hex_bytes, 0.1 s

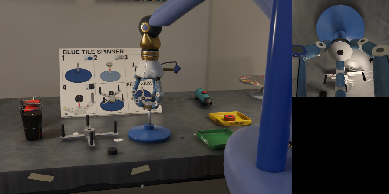R 16 278 1023, 1 100 1, -41 1 -91, 39, tips 0 -28 146, 24 13 146, -24 13 146. Base. Camera 395, 0 24 97, 100 -1 0

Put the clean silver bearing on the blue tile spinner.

7FC80681F800800800D42800800800800800800800800800800800800
